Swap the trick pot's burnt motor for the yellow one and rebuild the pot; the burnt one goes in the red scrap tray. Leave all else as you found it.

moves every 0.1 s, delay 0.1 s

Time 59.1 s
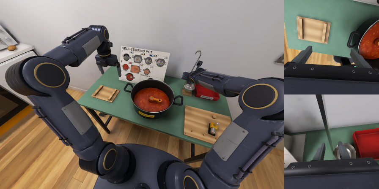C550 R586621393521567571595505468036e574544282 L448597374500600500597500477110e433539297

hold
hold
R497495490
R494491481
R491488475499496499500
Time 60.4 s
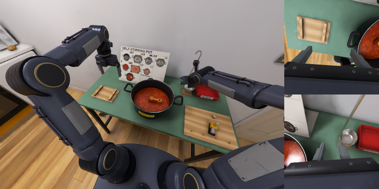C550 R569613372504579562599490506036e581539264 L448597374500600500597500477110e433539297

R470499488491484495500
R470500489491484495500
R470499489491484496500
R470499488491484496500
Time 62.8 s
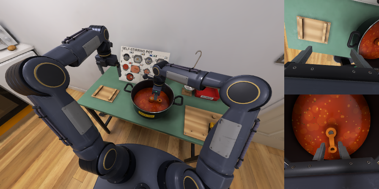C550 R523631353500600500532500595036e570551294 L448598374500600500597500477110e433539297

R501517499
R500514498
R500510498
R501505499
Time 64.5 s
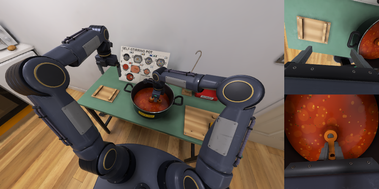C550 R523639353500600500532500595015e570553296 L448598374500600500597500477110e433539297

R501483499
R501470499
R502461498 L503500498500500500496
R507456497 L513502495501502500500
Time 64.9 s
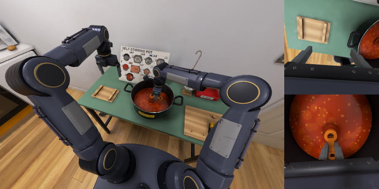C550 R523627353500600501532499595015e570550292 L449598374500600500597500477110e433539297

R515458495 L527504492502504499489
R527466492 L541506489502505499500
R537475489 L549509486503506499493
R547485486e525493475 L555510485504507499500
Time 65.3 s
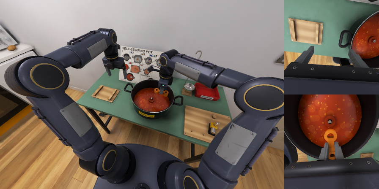C550 R533613350500600501532500595015e575546284 L464601370501600503595500470092e435538295

R552494485 L554509485504507498493
R554499484 L555510485503507498500
R554499484 L554510485503506498493
R553499485 L553510485503506498500
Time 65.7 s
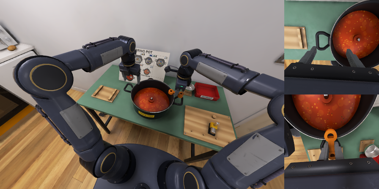C550 R555611344500600501532499595015e585543271 L487605364504600508592499461078e440537296

R554499484 L554512485503507498493
R554499484 L553516486503507499500
R553500485 L547521487503507499494
R555500485 L537529489503507498500
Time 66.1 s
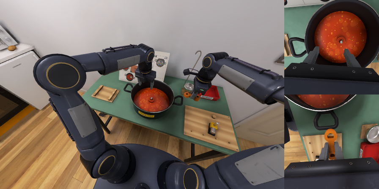C550 R576611338500600500532500595015e588541263 L507611359506599511588500453066e446538299

R553500485 L524534493503506498497
R553501484 L511533496503504498500
R552504484 L502526499502503499500
R551509485 L499514500
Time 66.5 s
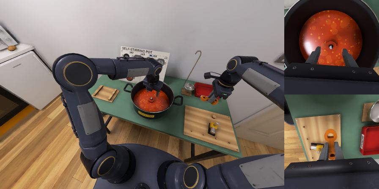C550 R599612332500600500532500595015e591541255 L516625357509599514584500446062e452540303

R550513485
R545518487
R540523488
R532530490
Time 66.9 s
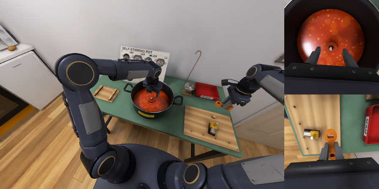C550 R622620326500600500532500595015e595543254 L516627357509599514584500445062e452540305

R525536492
R515540495
R507541497
R502536498
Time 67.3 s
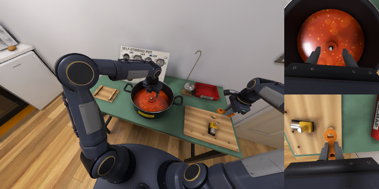C550 R630637323500600500532500595015e601548257 L516627357509599514584500445062e452540304

R499529499
R498520499
R499513499
R499506499
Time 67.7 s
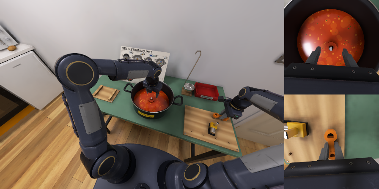C550 R630647323500600500532500595015e603550260 L516627357509599514584500445062e452540304

hold
R499499500
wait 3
L498499499
R498498500
hold
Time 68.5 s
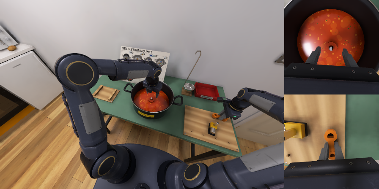C550 R630648323500600500532500595015e603551260 L516627357509599514584500445062e452540304

hold
hold
R499499499500500500521 L498510497
L497521496500500499500
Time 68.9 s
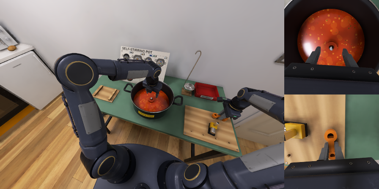C550 R629648324500600500532500595015e603550260 L516628357509599515584500445062e452540305

L497527497
L498526498
L499521499
L499514499
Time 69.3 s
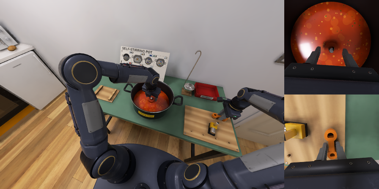C550 R629648323500600500532500595030e603551260 L515638356510598514584500445062e454541307

L498507499
hold
hold
L499499499500500500469
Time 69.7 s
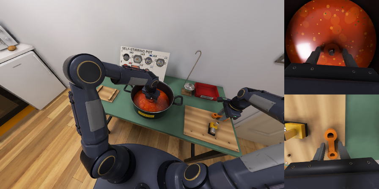C550 R629648323500600500532500595036e603550260 L515642356510598514584500445062e455542308

hold
hold
hold
hold
hold
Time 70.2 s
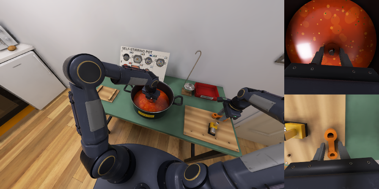C550 R629648323500600500532500595036e603550260 L515642356510598514584500445043e455542308

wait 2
R499487499 L500492500
R499473499 L500484500
R497462500 L499478499
R495459501500500501500 L499474499
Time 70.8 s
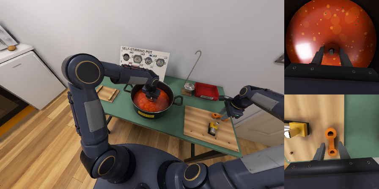C550 R629641323500600500532500595036e601548257 L515638356510599514584500445043e453541306

R488460503501500502500 L499464499
R480465505501500502503 L499455499
R468470507500500502500 L497452500
R460475510500500502504 L493457500
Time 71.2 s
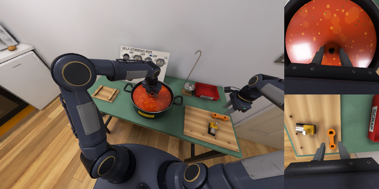C550 R623625325498600501532499595036e596544254 L515622356510598514584500445043e450538301

R452480513501500502500e493496499 L480467501
R450486513501500502506 L466480502
R448490513501500502500 L455491504
R446493514501500503500 L449497504
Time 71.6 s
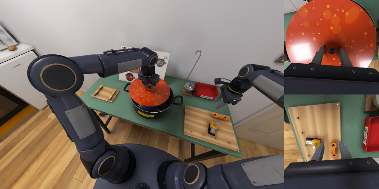C550 R603617331495600502532499595042e592542254 L505610357510598514584500445043e441536295

R446496514 L447500504
R446498514500500502500 L447500504
R447499514501500503500 L448501504
R447499514501500503504 L449500503
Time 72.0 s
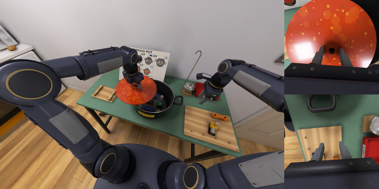C550 R580616337492600503533500595042e590542260 L483610359510598514583499445043e432536286

R447499514501500503500 L448500503
R447499514501500502505 L447500504
R448500513501500502500 L448500504
R447499514501500503500 L449500504
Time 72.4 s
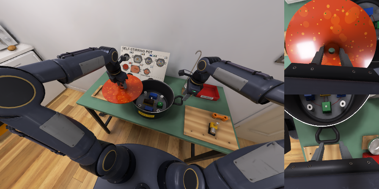C550 R558616344489599504533500595047e587543269 L461610361510598514583499445043e428535280

R446499514501500503500 L449500504
R447500514501500503500 L452500503
R447501513 L462499502
R450503513501500502504 L475499501
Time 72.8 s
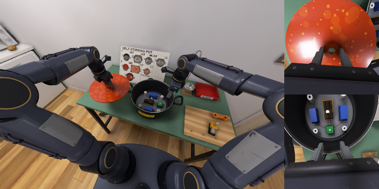C550 R535616350485599505533500595047e580546281 L440611363510598514584499445043e427535278

R454510512502500503500 L487499500
R461520510502500503505
R473530507
R484537504501500502500e496514519
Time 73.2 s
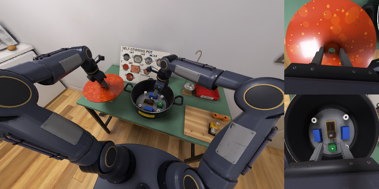C550 R518621355482598506533500595047e574548289 L435611363510598514584499445043e427536278

R493535501
R499526499
R500513498
R501503499500500501500
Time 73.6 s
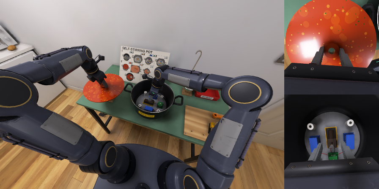C550 R514635356481598507533500595052e572553295 L435611363510598514584500445043e427536278

hold
R501499499
hold
hold
R501499498
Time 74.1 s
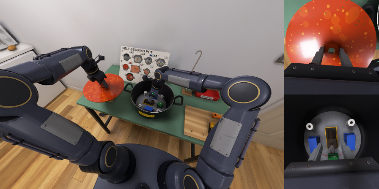C550 R514636356480598507533500595052e573553295 L435611363510598514584499445043e427536278

R502500498 L502499498
hold
hold
hold
R501508499
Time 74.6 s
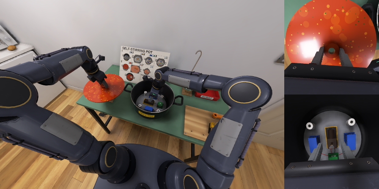C550 R514636356480598507533500595052e573553295 L435611363510598514584500445043e427536278

R501518499500499500500
R501522499
R501521499
R501517498
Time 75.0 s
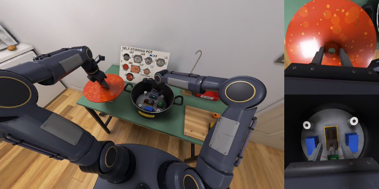C550 R514642356480598506532500595052e573555297 L435611363510598514584500445043e427536278

R500512499
R500507499
hold
hold
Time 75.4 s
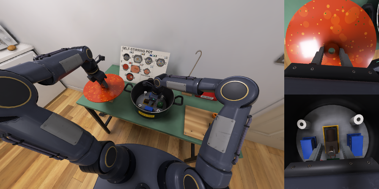C550 R514648356480598506532500595052e573557299 L435611363510598514584499445043e427536278

R501499499501500500470 L501498499
hold
R500499499500500500500
hold
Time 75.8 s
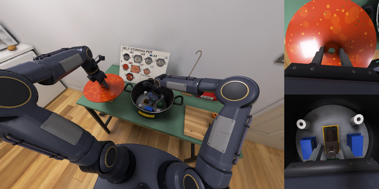C550 R514648356480598507532500595052e573557299 L435611363510598514584499445043e427536278

hold
hold
hold
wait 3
R501491499
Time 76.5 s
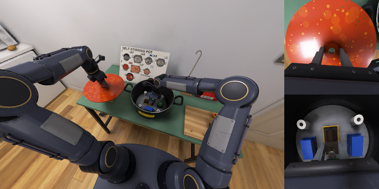C550 R514648356480598507532500595033e573557299 L435611363510598514584499445043e427536278

R501481499
R501468499
R500458499
R502449499500502500500
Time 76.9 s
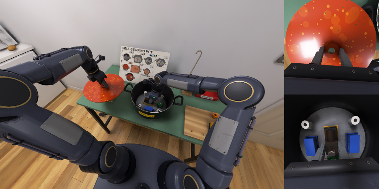C550 R514641356480598507532500595033e573554296 L435611363510598514584499445043e427536278

R506447499500504500500
R514450498500507500500
R522459498500510500500
R534470498500512500500
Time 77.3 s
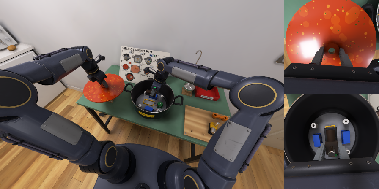C550 R518618356481598508539500592033e574547286 L435611363510598514584499445043e427536278

R543480497500513500500
R550491496500514500500
R555497495500514500500
R557499495500514500500
